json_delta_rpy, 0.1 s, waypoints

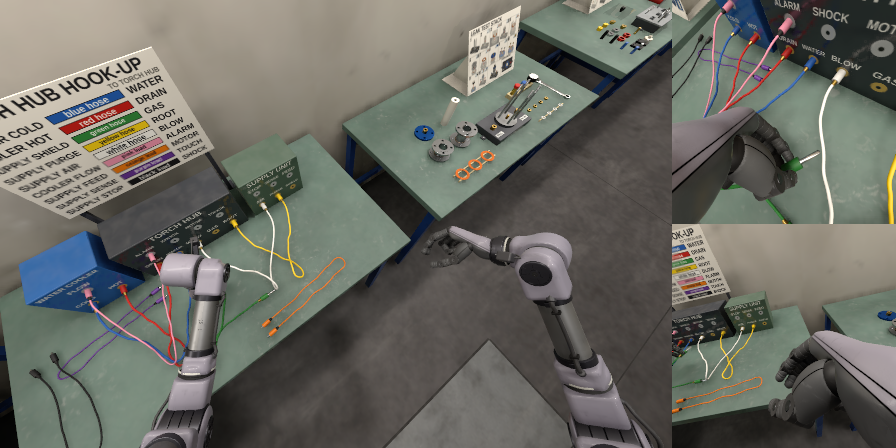R 420 -242 278, -28 63 -72, 95 27 -14, 23, tips 15 28 124, 22 66 125, 5 66 125, -11 40 66, -27 38 59. L 408 356 112, 24 -43 -87, 23 -85 48, 10, tips 15 -34 124, 22 -59 125, 5 -59 125, -12 -43 56, -28 -40 51. Base. Head 0 64. Camera 222 0 873, 44 0 -90, 0 -100 0

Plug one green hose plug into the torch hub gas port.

{"right": {"position": {"x": 0.1, "y": -0.1, "z": 0.1}, "thumb": {"thumb_x": -0.1, "thumb_y": -0.7, "thumb_z": 0.0}, "index": {"index_x": 0.6, "index_y": 0.5, "index_z": -0.2}, "middle": {"middle_x": 0.0, "middle_y": 0.4, "middle_z": 0.2}, "ring": {"ring_x": -0.3, "ring_y": -0.2, "ring_z": -0.9}, "little": {"little_x": 0.6, "little_y": -0.7, "little_z": -0.4}}, "left": {"position": {"x": 70.8, "y": 18.6, "z": -26.2}, "rotation": {"roll": -1.1, "pitch": -1.1, "yaw": 17.2}, "grip": 0.00, "thumb": {"thumb_x": 2.0, "thumb_y": -12.9, "thumb_z": -4.0}, "index": {"index_x": -1.0, "index_y": 7.2, "index_z": -2.3}, "middle": {"middle_x": 0.0, "middle_y": 6.1, "middle_z": -2.6}, "ring": {"ring_x": 0.1, "ring_y": 0.2, "ring_z": -0.1}, "little": {"little_x": 0.4, "little_y": 0.7, "little_z": 0.8}}, "base": {"forward": 0.3, "left": 0.3, "turn_left": 0.0}, "head": {"pan": 0.8, "tilt": 0.0}}
